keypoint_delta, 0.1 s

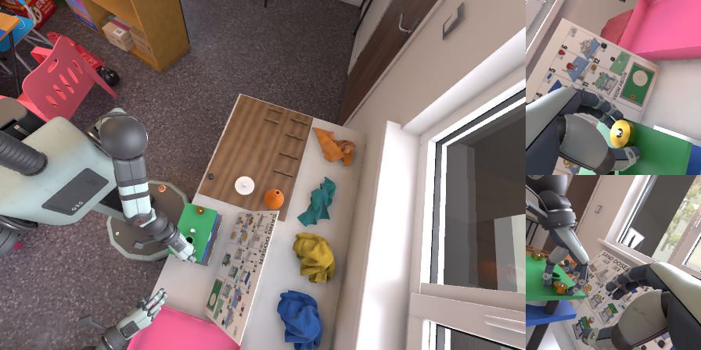R -254 842 -96, 27 75 60, 82 -51 27, 50, tips 13 8 105, 20 71 105, 5 71 105, -8 34 55. L -188 900 35, 0 100 0, -72 0 69, 34, tips 13 -16 104, 20 -63 105, 5 -63 105, -8 -34 55. Base. Camera 1829, 9 93 35, 100 -10 0

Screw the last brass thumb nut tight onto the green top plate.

R499500499497502500505497502t500500500i500500500m500500500r500500500 L499499499494501483507501517t500500500i500500500m500500500r500500500 B500500500
